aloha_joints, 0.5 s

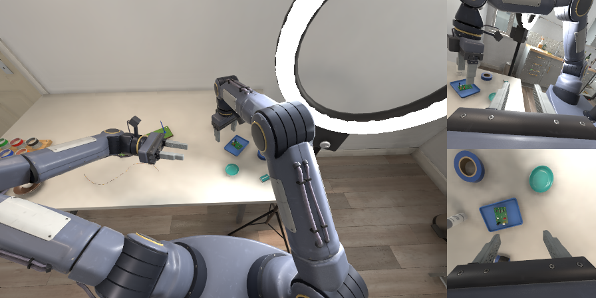R joints -40 61 -25 58 5 71 156, 563 49 115, 1 1 -100, -75 66 0, 80. L joints 73 41 60 109 28 70 -105, 386 179 205, 1 -99 -11, -97 -4 24, 45. Torso joints 463. Camera 48 10 670, 61 6 -79, 10 -100 0
[1.278, 0.710, 1.054, 1.904, 0.488, 1.216, -1.826, 0.41, -0.705, 1.070, -0.444, 1.009, 0.082, 1.247, 2.716, 0.73, 0.463]

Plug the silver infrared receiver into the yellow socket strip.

[1.278, 0.710, 1.054, 1.904, 0.488, 1.216, -1.826, 0.41, -0.711, 1.074, -0.443, 1.000, 0.084, 1.254, 2.723, 0.73, 0.463]
